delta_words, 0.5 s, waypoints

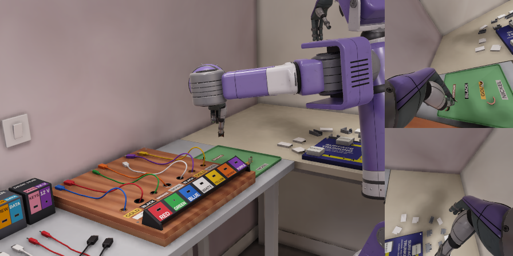R 519 208 1939, 9 88 -47, -22 48 85, 96, tips 15 -12 123, 21 106 124, 4 106 125, -13 107 122. L 79 502 1597, -1 100 -7, -10 -7 -99, 0, tips 16 -41 124, 16 -54 125, 6 -44 67, -10 -42 59. Base. Camera 645, -1 29 96, 100 5 0

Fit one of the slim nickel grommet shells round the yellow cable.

R right 0 tipaway 0t500500500 L left 73 up 1 near 58 tipnear 1 ccw 44 tipright 1 open 1t501494498i501505498m500500500r500500500 B500500500
